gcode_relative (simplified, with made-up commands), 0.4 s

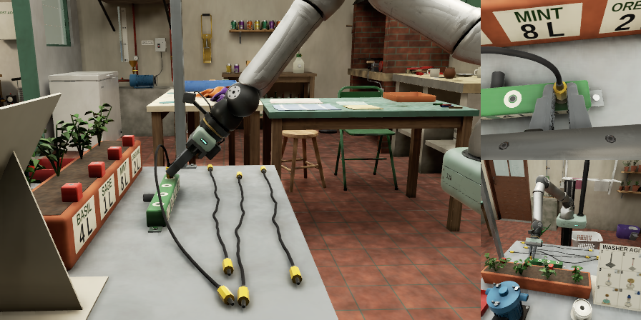R 708 -166 55, 71 0 -70, 0 -100 0, 13. Base. Camera 579 821 316, -2 -97 -24, -100 3 -1

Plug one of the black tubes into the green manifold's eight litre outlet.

G91 G1 X0.2 Y0.1 Z-1.9 A-0.2 B0.0 C-0.1 S28.0
